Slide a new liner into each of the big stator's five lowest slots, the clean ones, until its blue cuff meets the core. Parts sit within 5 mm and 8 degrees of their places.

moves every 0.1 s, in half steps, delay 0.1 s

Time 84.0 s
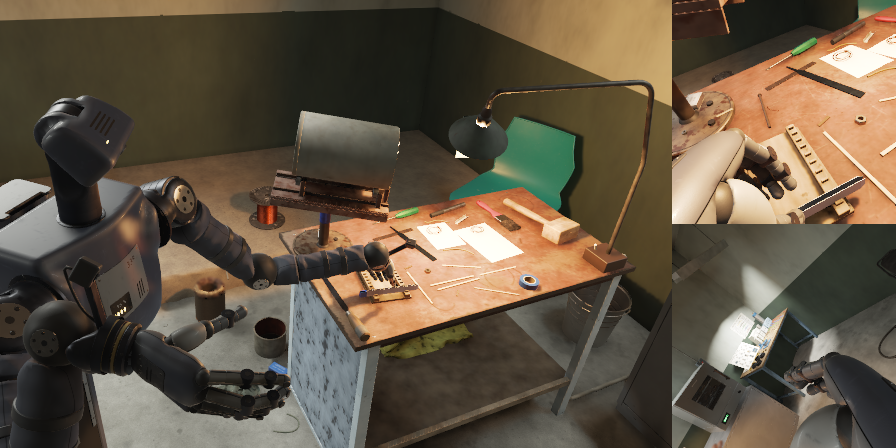C533 R488625372586510551550510414096t515488623i521606624m504606625r487607622l472604602e419693342 L564769595541591508519500402017t515469624i521437626m504438625r487437622l473435609e470731546

L506532503
L502526500
L502516498
L500508498
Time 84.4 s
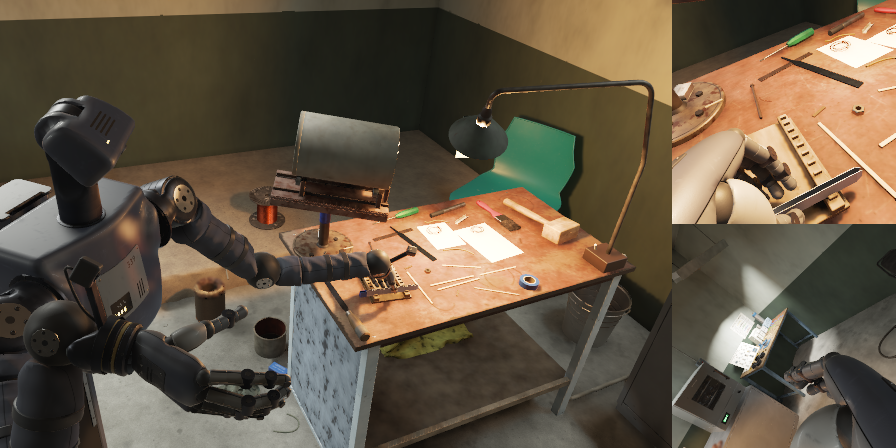C533 R488625372586510551550510414096t515488623i521606624m504606625r487607622l472604602e419693342 L566776595542590508519500402017t515469624i521437626m504438625r487437622l473435609e472730546

hold
L500500500
Lt500495500i500506500m500504500r500505500l500505500
hold
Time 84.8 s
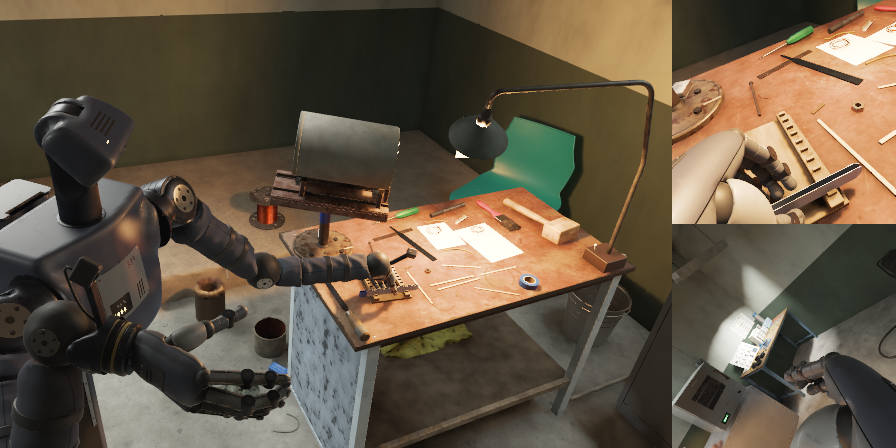C533 R488625372586510551550510414096t515488623i521606624m504606625r487607622l472604602e419693342 L566777595542590508519500402017t515469624i521437626m504438625r487437622l473435609e472729546

Lt500495500i500506499m500504500r500506500l500505500
Lt500495500i500507499m500504500r500506500l500505500
Lm500504500r500506500l500505500
Lt500501500i499500500m500505500r500506500l500505500
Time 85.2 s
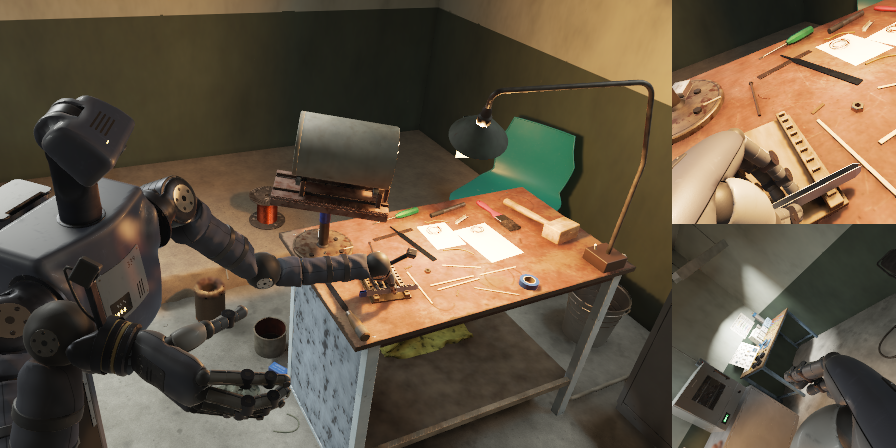C533 R488625372586510551550510414096t515488623i521606624m504606625r487607622l472604602e419693342 L566777595542590508519500402006t515464625i522444626m504443625r487444622l472442609e472729546

Lm500505500l500504500
Lm500505500r500500499
Lt500490497i500504499m500500499r501502499l500503500
Lt501484496i500507498m500500499
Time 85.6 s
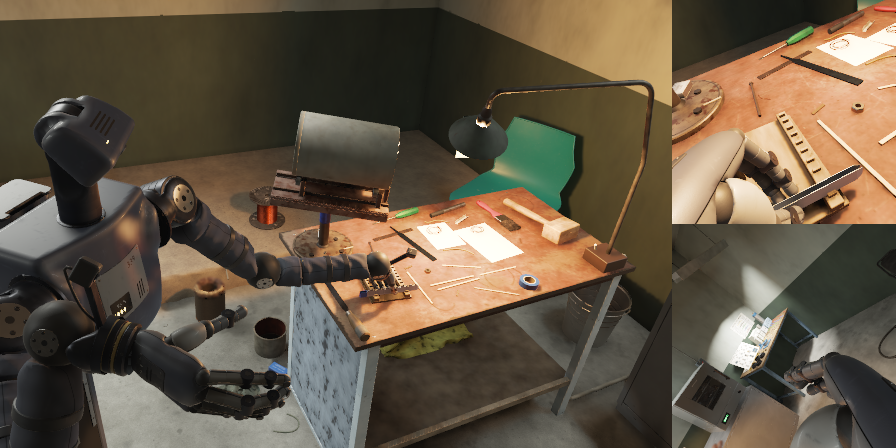C533 R488625372586510551550510414096t515488623i521606624m504606625r487607622l472604602e419693342 L566777595542590508519500402006t516467625i521444625m504447626r487447622l472447609e472729546

Lt501481494i500509497m500502498
Lt500484495m500504498r500503499
L500496500i499510497
L500484500t500486495
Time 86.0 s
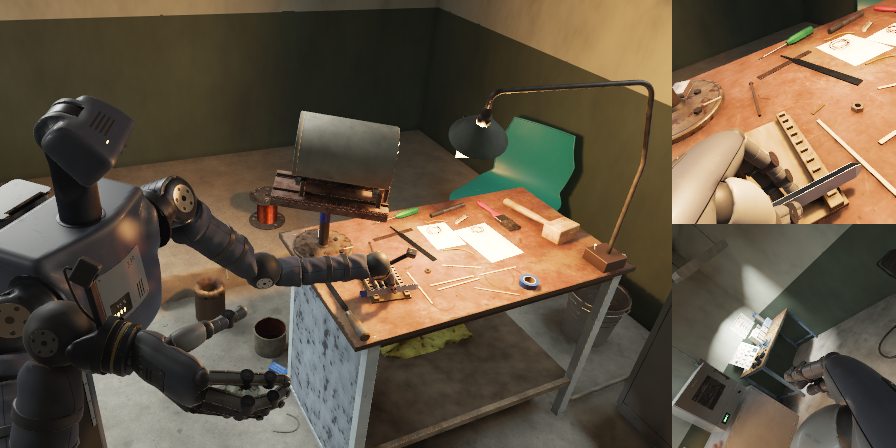C533 R488625372586510551550510414096t515488623i521606624m504606625r487607622l472604602e419693342 L566777595542590508519500402003t516463625i521445626m504445625r487447622l472449609e472729546

L500468500r501504498
L498456500e499496510
L500460502e501494510
L500480502t500485495i500510496r500501499e502498504
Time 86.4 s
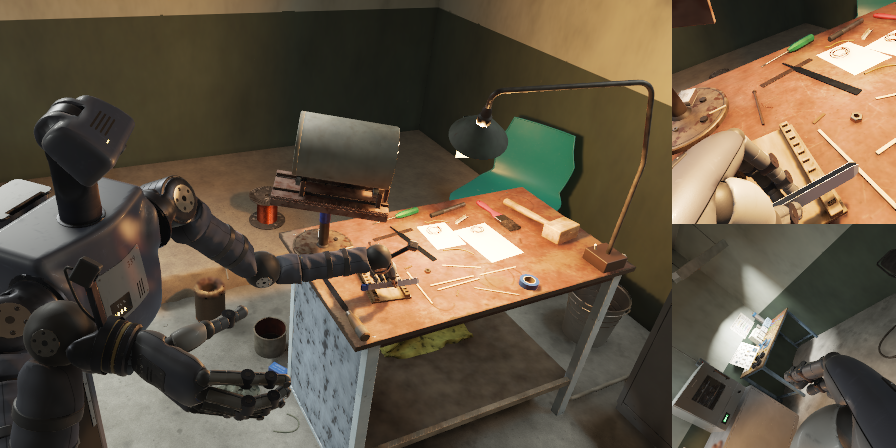C533 R488625371586510551550510414096t515488623i521606624m504606625r487607622l472604602e419692342 L566769595542590508519500402003t516463625i521445626m504446625r488449621l472449609e471729547

Le502500500
hold
hold
L476488501498502496500t500486495m501503498
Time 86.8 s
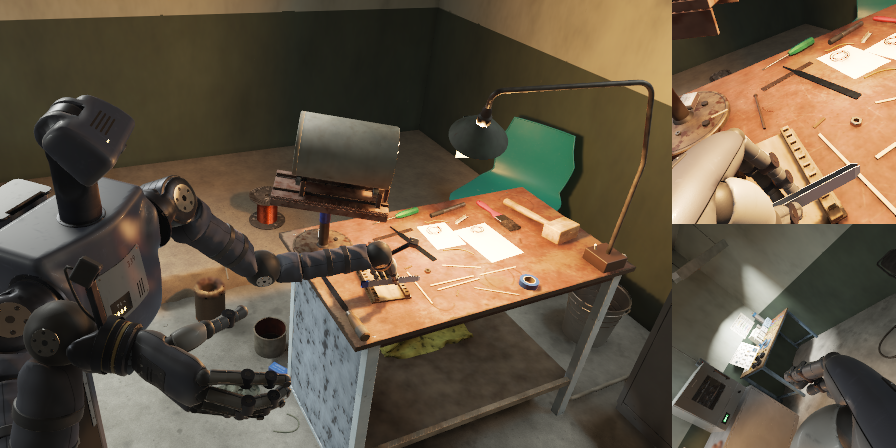C533 R488625372586510551550510414096t515488623i521606624m504606625r487607622l472604602e419692342 L566768595542591508519500402003t516463625i521445626m504446625r487448621l472449609e472729547

L447474502497504492500t500487496i499509497
L423464505497508488500i499508497m500502499
L409456505496510485500t499488496r500501500
L403452504496510485500e395538522
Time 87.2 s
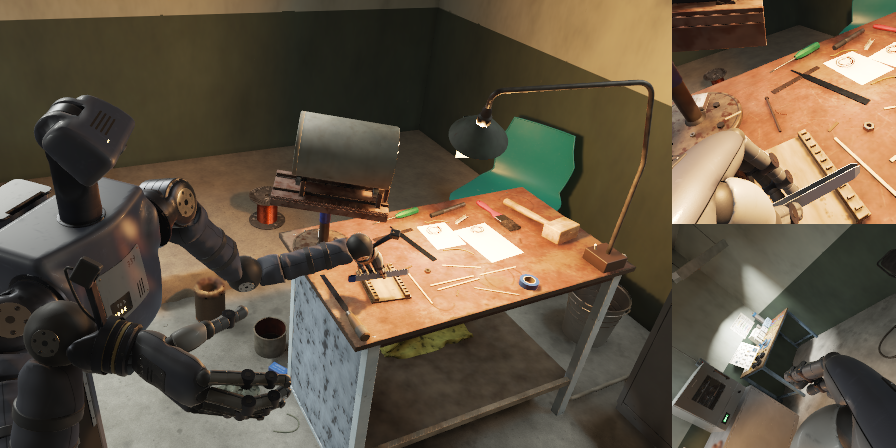C533 R488625372586510551550510414096t515488623i521606624m504606625r487607622l472604602e419693342 L554762596548587504515497401003t516463625i521445626m504446625r487448621l472449609e460736550

L403452504496510485500e397528520
L405452507496510485500r501502499e402520514
L405452507493510487500e408514507
L407450507493510487500e413508506
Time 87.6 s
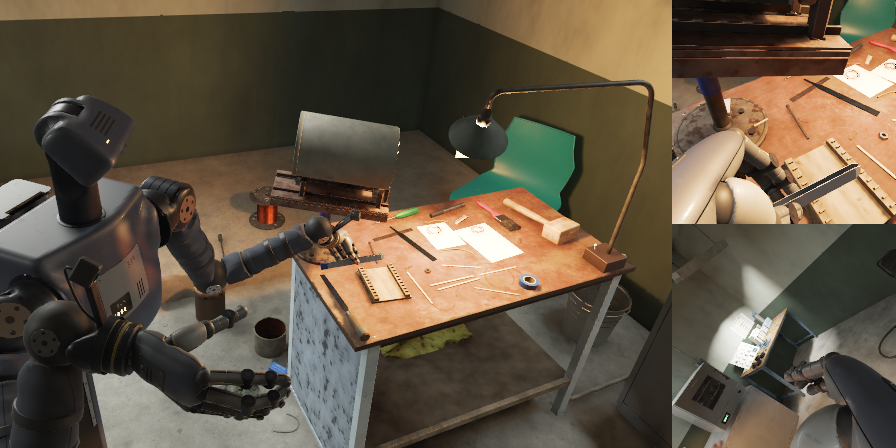C533 R488625372586510551550510414096t515488623i521606624m504606625r487607622l472604602e419693342 L533751597558581497507492401003t516463625i521445626m504446625r487448622l472449609e437743554

L407450507495510487500e415504502
L406450509495508487500e419500500
L408450511493508489500e423496501
L410450511493508491500e429490502
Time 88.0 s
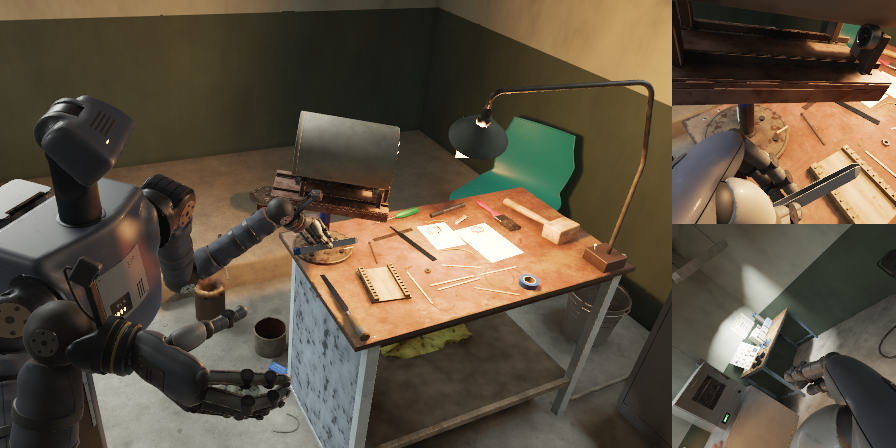C533 R488625372586510551550510414096t515488623i521606624m504606625r487607622l472604602e419693342 L512740599565575490499487401003t516463625i521445626m504446625r488448622l472449609e418744554

L410448511495508491500e434488500
L412446516495506493500e439486503
L411446518495506493500e445482505
L413444520495506495500
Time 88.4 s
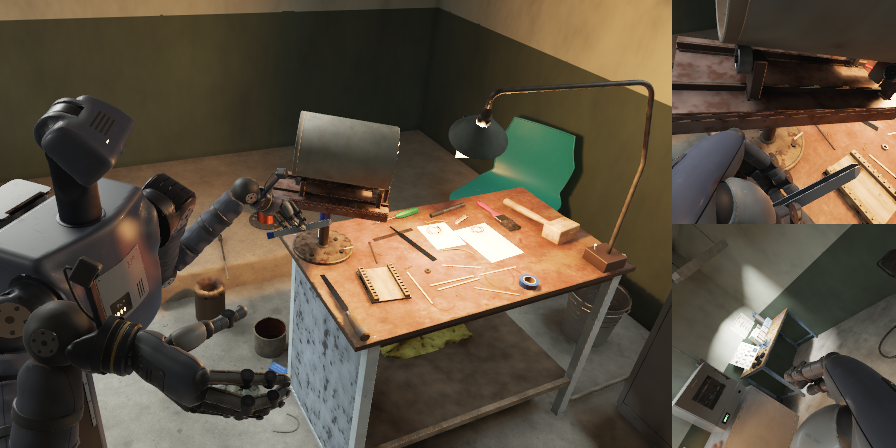C533 R488625372586510551550510414096t515488623i521606624m504606625r487607622l472604602e419693342 L493728601569571483493484402003t516463625i521445626m504446625r488448621l472449609e403741555

L415444524495506495500
L418444532494504497500
L421444537494504499500
L424444545494504501500
